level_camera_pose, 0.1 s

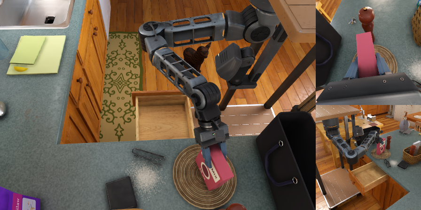R 210 697 217, 23 72 -65, -94 0 -34, 43. Camera 1765, 3 85 52, 100 -3 0
R552674304523572435406500466043

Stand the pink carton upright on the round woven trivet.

R552675304523572435406500466034
